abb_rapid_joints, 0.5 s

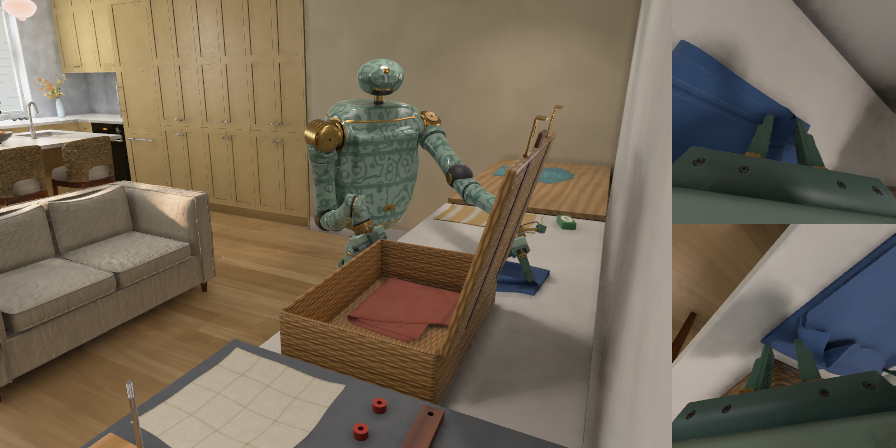R joints 1 -5 9 127 150 123 132, 397 -228 808, 38 21 -90, -3 98 21, 30. L joints 63 -12 -11 28 10 -59 79, 725 90 810, 56 -4 -83, 57 -71 42, 30. Torso joints 314. Base. Camera 1549 -1096 1405, -81 50 -30, 53 85 -1
T_ROB_R: MoveAbsJ [0.7,-4.7,9.0,127.3,150.3,122.5,132.3], vmax, fine, tool0;
T_ROB_R: g_MoveTo 29.7;
T_ROB_L: MoveAbsJ [62.8,-11.6,-11.2,28.4,10.2,-59.1,78.9], vmax, fine, tool0;
T_ROB_L: g_MoveTo 29.8;
Set_torso [313.8];
Set_base [0.0,0.0,0.0];

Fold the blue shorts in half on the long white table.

T_ROB_R: MoveAbsJ [1.9,-3.9,13.4,126.3,150.5,125.6,127.4], vmax, fine, tool0;
T_ROB_L: MoveAbsJ [65.1,-12.6,-15.4,19.3,5.3,-42.6,79.7], vmax, fine, tool0;
T_ROB_L: g_MoveTo 30.0;
Set_base [0.1,-0.2,0.0];
